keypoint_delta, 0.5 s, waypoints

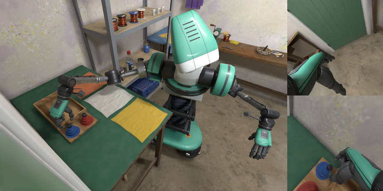R -406 607 448, 0 100 0, -47 0 -88, 26, tips 15 18 124, 15 75 125, 6 44 74, -10 40 66, -21 39 60. L 622 804 411, 0 100 0, 39 0 92, 96, tips 15 12 123, 21 -106 124, 4 -106 125, -13 -107 122, -28 -104 102. Base. Camera 1488, -1 68 73, 100 1 0

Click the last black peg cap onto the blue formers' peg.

R500500499497500496503501508t500502500i499497500m500500500r500500501l501500500 L500500500500500500500500500 B500500500
